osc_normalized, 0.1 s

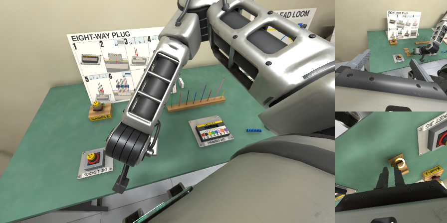R 303 -34 53, 40 -6 -92, 45 88 14, 16. L 207 334 387, 72 -47 -51, -58 -81 -8, 110. Base. Head -29 50. Camera 107 -37 443, 56 -31 -77, -48 -88 0

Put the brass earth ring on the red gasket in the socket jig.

[0.017, -0.005, -0.031, 0.000, 0.000, 0.000, 0.70, 0.000, 0.000, 0.000, 0.000, 0.000, 0.000, -1.00, 0.000, 0.000, 0.000, 0.000, 0.000]
